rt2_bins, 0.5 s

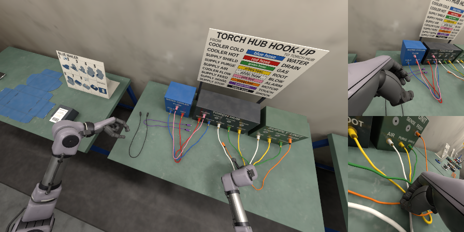R 274 -423 16, 7 0 -100, 20 -98 2, 0, tips 13 40 125, 20 47 124, 5 52 125, -12 42 58, -27 39 53. L 421 242 279, -29 -63 -72, -95 27 14, 22, tips 15 -28 124, 22 -66 126, 5 -66 125, -11 -40 66, -27 -38 59. Base. Head 0 64. Camera 222 0 874, 44 0 -90, 0 -100 0

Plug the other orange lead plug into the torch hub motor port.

0 128 128 128 128 128 128 187 127 114 131 129 138 129 128 140 129 128 127 132 128 127 131 128 128 128 128 128 128 195 128 128 128 128 128 128 128 128 128 128 128 128 128 128 128 128 128 128 128 128
